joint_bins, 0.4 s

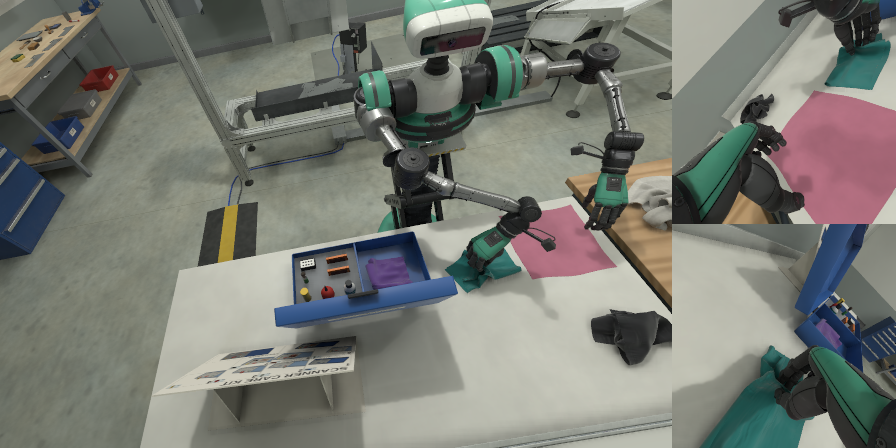R joints 84 -7 -94 54 -123 108 -46, 537 21 893, 0 0 -100, 27 -96 0, 0, tips 16 42 122, 21 56 125, 5 56 124, -12 53 122, -28 55 110. L joints 50 91 -54 113 89 -44 -2, 463 360 953, 1 -1 -100, -91 41 -1, 72, tips 15 -3 125, 21 -90 126, 4 -90 125, -12 -91 122, -27 -89 109. Torso joints 279. Base. Camera 974 -364 1781, -62 -4 -78, 12 98 -14

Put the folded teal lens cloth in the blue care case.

146 146 133 158 143 145 133 0 128 128 128 128 128 128 128 128 128 128 128 128 128 128 128 128 128 128 128 128 128 128 193 128 128 128 128 128 128 128 128 128 128 128 128 128 128 128 129 128 128 128
